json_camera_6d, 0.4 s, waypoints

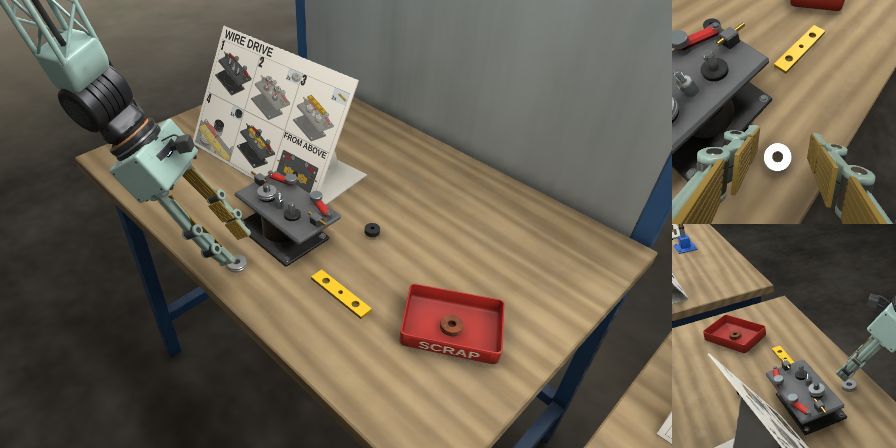R -203 32 1056, 55 70 46, -27 67 -69, 61. Camera 802, 0 -74 -67
{"arm": {"position": [-0.203, 0.032, 1.056], "rotation": [0.791, -0.256, -0.556, -0.273, 0.666, -0.695], "gripper": 0.061}}

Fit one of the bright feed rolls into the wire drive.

{"arm": {"position": [-0.209, 0.030, 1.064], "rotation": [0.823, -0.301, -0.482, -0.189, 0.656, -0.731], "gripper": 0.061}}
